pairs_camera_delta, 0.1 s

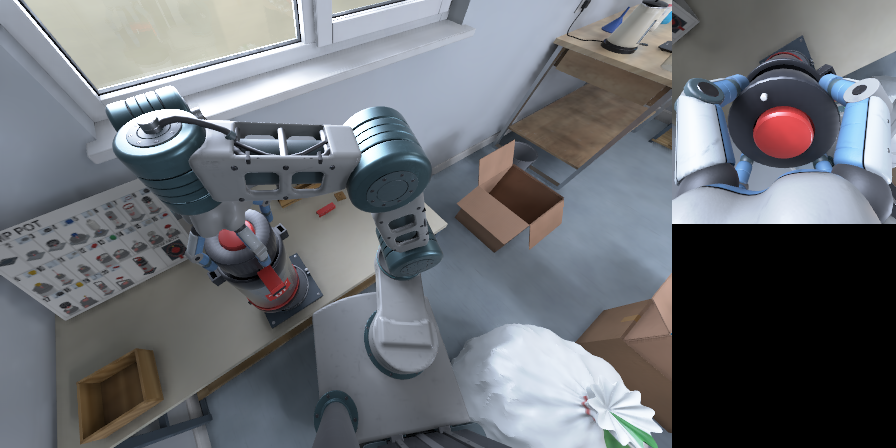R -196 31 490, 1 54 84, 77 53 -35, 123, tips 0 -70 158, 71 0 158, 0 72 158, -72 0 158. Base. Camera 787, 0 -54 -84

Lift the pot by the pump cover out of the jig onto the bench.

position x=-22 y=+7 z=-7 rotation rx=+0.0 ry=-3.5 rz=-5.5 grip=-15 thumb thumb_x=+0 thumb_y=+23 thumb_z=+0 index index_x=-37 index_y=+1 index_z=-3 middle middle_x=+0 middle_y=-37 middle_z=-2 ring ring_x=+38 ring_y=+1 ring_z=-3 | base forward=+0 left=+0 turn_left=+0.0
